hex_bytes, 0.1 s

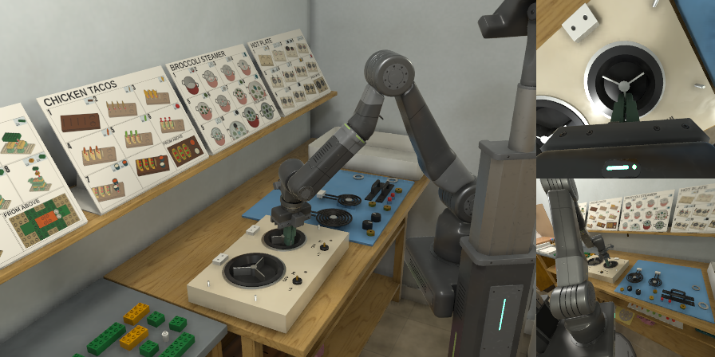R 36 760 1309, -8 99 12, 85 0 53, 2. Base. Camera 830, -1 39 92, 100 3 0

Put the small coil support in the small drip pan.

803804808800800800DB2800800800
